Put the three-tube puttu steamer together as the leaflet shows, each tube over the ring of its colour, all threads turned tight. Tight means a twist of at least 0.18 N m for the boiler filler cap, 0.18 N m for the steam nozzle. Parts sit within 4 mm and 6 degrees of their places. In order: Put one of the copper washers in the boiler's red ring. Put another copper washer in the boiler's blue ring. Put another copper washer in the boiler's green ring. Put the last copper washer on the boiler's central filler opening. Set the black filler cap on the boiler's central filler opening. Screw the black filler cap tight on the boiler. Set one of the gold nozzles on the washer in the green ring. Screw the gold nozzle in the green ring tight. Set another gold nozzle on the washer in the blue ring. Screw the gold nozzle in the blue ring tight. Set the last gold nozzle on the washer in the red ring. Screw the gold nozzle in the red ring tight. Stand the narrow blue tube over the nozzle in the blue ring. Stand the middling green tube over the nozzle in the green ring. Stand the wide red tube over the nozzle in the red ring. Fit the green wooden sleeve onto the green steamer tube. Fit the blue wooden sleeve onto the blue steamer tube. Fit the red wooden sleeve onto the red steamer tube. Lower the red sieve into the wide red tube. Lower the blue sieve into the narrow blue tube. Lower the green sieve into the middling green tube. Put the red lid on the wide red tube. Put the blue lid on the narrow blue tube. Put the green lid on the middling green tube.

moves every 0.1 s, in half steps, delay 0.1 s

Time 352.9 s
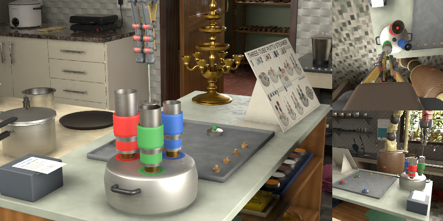C516 R485548553500600500551500586009e585460579

R504506500
R504506502
R504506502
R504506502
hold
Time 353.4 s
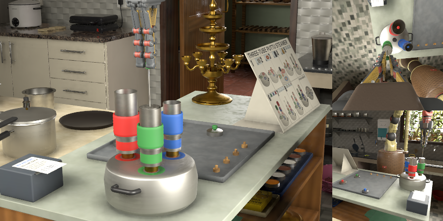C516 R485551553500600500551500586009e585460579

hold
hold
R504512500
R504530500
R504550502
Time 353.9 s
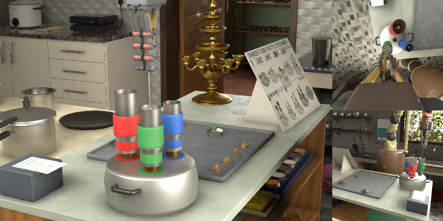C516 R486553552500600500551500586009e585461579

R504556502
R505562502
R504558500
R504546500
R504530502
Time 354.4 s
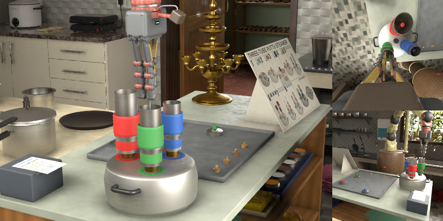C516 R485570552501600500551500586009e581465578

R504512502
R504500502
hold
hold
R504496500499500502512
hold
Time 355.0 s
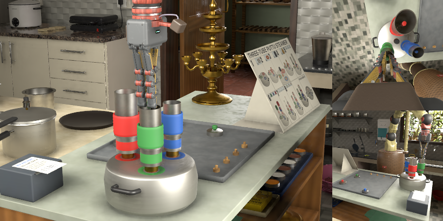C516 R486573553500600500551500586009e580466578

hold
hold
hold
hold
hold
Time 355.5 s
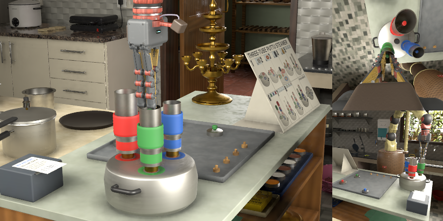C516 R486573552500600500551500586016e581466578

hold
hold
hold
R504478506500500500511
R504460517
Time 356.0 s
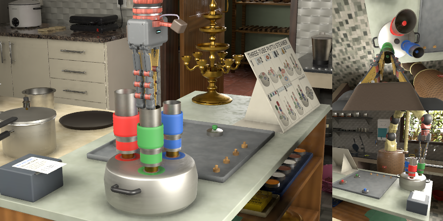C516 R486573552500600500551500586021e581466578

R506454546
R510462576
R513476600
R513492610
R512506612
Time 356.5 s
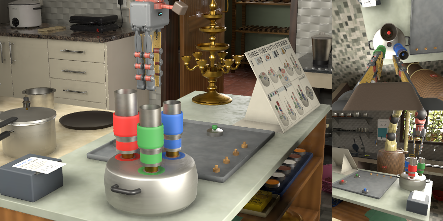C516 R487564567499600499550501586032e585461585

R511510610
R514514609
R516518609
R516520609
R513520610
